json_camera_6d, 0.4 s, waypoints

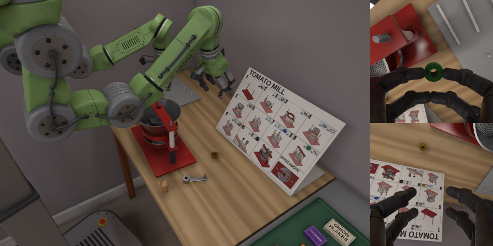R 107 -118 890, 22 57 79, -73 -45 52, 44, tips 19 -30 146, 18 30 146, -18 30 146, -18 -30 146. L -83 -145 1098, 1 76 65, 7 -65 75, 21, tips 18 21 131, 18 -16 131, -18 -7 128, -18 6 128. Base. Camera 794, 0 -76 -65
{"right": {"position": [0.107, -0.118, 0.890], "rotation": [-0.652, 0.687, -0.321, -0.727, -0.446, 0.522], "gripper": 0.044, "thumb": [0.019, -0.030, 0.146], "index": [0.018, 0.030, 0.146], "middle": [-0.018, 0.030, 0.146], "ring": [-0.018, -0.030, 0.146]}, "left": {"position": [-0.083, -0.145, 1.098], "rotation": [-0.998, -0.036, 0.059, 0.068, -0.653, 0.755], "gripper": 0.021, "thumb": [0.018, 0.021, 0.131], "index": [0.018, -0.016, 0.131], "middle": [-0.018, -0.007, 0.128], "ring": [-0.018, 0.006, 0.128]}, "base": [0.000, 0.000, 0.000]}

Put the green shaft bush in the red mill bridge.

{"right": {"position": [0.107, -0.117, 0.890], "rotation": [-0.652, 0.688, -0.320, -0.727, -0.446, 0.522], "gripper": 0.044, "thumb": [0.019, -0.030, 0.146], "index": [0.018, 0.030, 0.146], "middle": [-0.018, 0.030, 0.146], "ring": [-0.018, -0.030, 0.146]}, "left": {"position": [-0.066, -0.113, 0.947], "rotation": [-0.929, 0.246, -0.275, -0.369, -0.599, 0.711], "gripper": 0.007, "thumb": [0.018, 0.013, 0.127], "index": [0.018, -0.005, 0.126], "middle": [-0.018, -0.003, 0.126], "ring": [-0.018, 0.003, 0.127]}, "base": [0.000, 0.000, 0.000]}
